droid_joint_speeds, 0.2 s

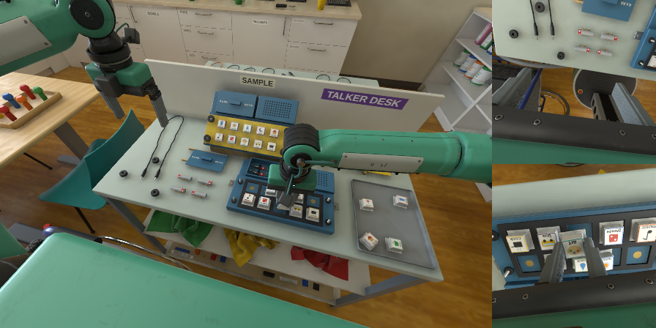R joints 87 22 -96 117 -95 85 90, 436 -11 75, -1 0 -100, -8 100 0, 27. L joints 119 72 -98 121 108 -102 50, 445 365 278, 0 0 -100, 0 -100 0, 110. Torso joints 579. Base. Camera 130 22 566, 63 17 -76, 26 -97 0

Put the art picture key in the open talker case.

[-0.02, -0.12, 0.01, -0.09, -0.01, 0.02, 0.31, 0.81, 0.00, 0.00, 0.00, 0.00, 0.00, 0.00, 0.00, 0.00, 0.000, 0.000, 0.000, 0.00]
